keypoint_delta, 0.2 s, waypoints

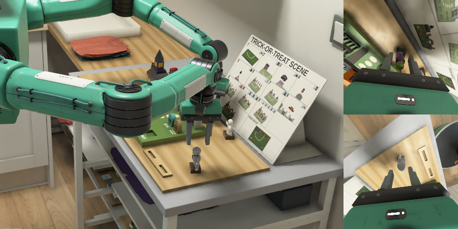R 114 797 1416, 0 100 0, -100 0 -8, 42. L 167 857 1725, 0 100 -1, 93 0 -36, 44. Base. Camera 1709, 2 45 89, 100 -5 0

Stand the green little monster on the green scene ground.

R500500500 L500500500467500513534500487 B500500500
